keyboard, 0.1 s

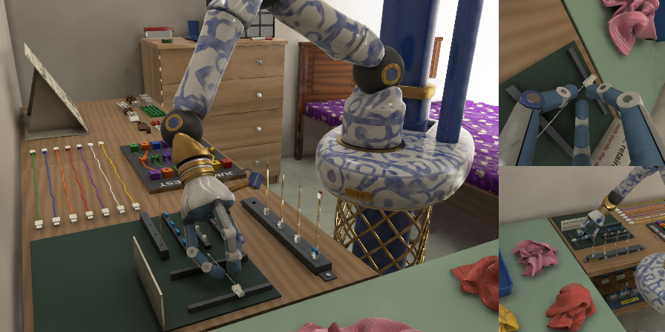R -30 396 597, 34 70 -62, -59 -36 -73, 13, tips 0 -15 146, 12 7 146, -13 7 146. Camera 430, 0 36 93, 100 -1 0

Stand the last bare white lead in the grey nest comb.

> f4
